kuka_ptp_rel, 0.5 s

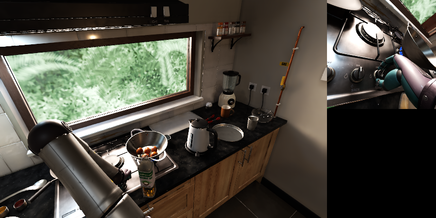R joints -24 55 -29 119 4 -20 38, 511 -52 19, 2 -1 -100, 88 -48 2, 25, tips 14 27 124, 24 67 125, 6 68 125, -10 43 56, -22 42 51. Torso joints 786. Base. Camera -139 25 790, 77 -44 -46, -52 -86 -5

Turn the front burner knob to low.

PTP_REL {A1 11.39, A2 -2.03, A3 5.80, A4 0.64, A5 -20.81, A6 -7.99, A7 -5.43}
GRIP(10.1)
SET_thumb({thumb_x 0.0, thumb_y -1.0, thumb_z 0.0})
